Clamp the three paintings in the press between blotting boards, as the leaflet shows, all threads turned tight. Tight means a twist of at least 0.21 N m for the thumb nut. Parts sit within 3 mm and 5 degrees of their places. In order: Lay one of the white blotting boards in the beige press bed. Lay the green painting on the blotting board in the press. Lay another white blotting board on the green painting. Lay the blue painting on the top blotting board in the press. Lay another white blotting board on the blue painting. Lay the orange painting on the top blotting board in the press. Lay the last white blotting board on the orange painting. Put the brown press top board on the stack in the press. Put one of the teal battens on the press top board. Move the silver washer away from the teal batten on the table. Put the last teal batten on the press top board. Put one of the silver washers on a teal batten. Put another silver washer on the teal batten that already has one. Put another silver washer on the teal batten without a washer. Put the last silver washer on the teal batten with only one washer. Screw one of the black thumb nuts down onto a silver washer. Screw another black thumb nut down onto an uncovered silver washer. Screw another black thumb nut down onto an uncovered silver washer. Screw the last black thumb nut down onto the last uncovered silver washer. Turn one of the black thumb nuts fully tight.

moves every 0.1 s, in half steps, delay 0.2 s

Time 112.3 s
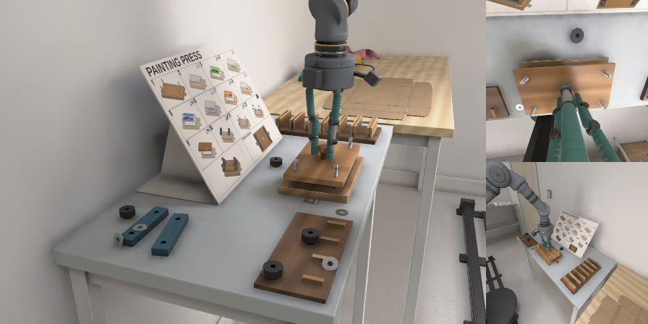C522 R544588482499600499470500595028e575473453

R500502500500500500530
hold
hold
hold
hold
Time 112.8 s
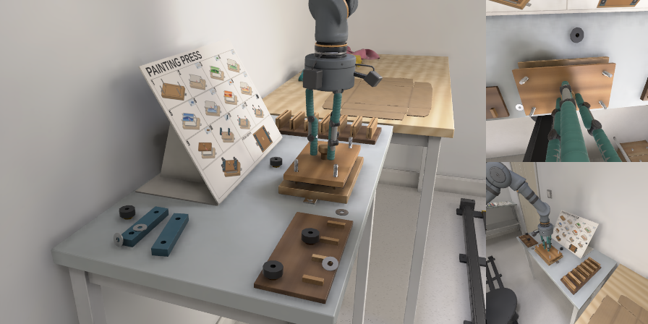C522 R544588482499600499470501595041e575474453

hold
R500494500
R500470500
R491450493500506500500
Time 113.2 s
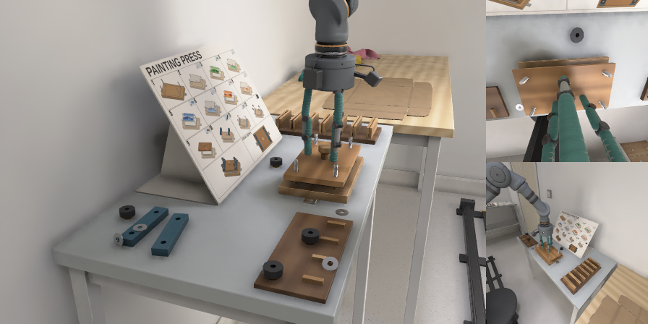C522 R544588482499600499470500595058e576473453

R462448470500530502500
R431462444498554502500
R411480427496570501500
R404492422495578503500
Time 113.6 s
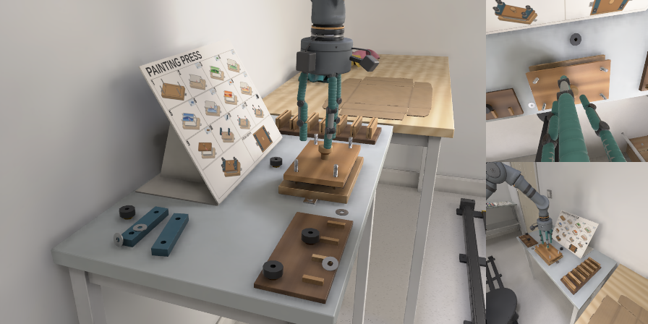C522 R536578476498600499490501600058e574469446

R402500420495580503500
R402502420495580503500
R402508420497580504500
R402512422497580506500
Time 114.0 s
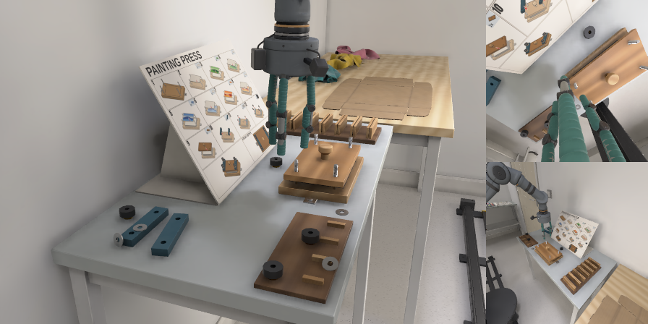C522 R515577459496600497546504588058e562473435

R402516422497578506500
R404520422497578506500
R404524422497578506500
R404526424497578506500
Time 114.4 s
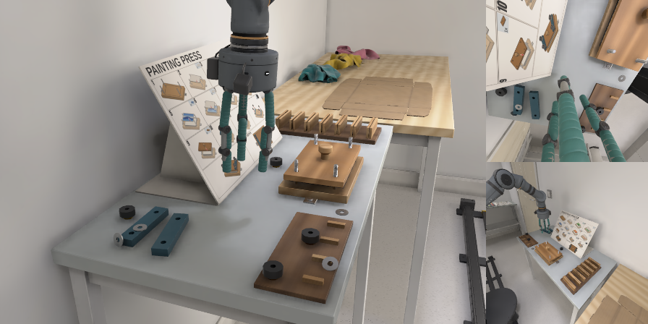C522 R495581442493600498587507548058e549481423

R407528427497576504500
R414530434497568504500
R440532453497548504500
R467530477499526504500
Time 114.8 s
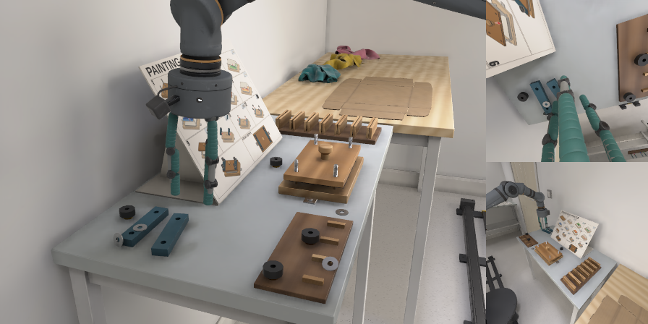C522 R477586428492600500600508501058e539493414

R487518494499512504500
hold
hold
R498500502
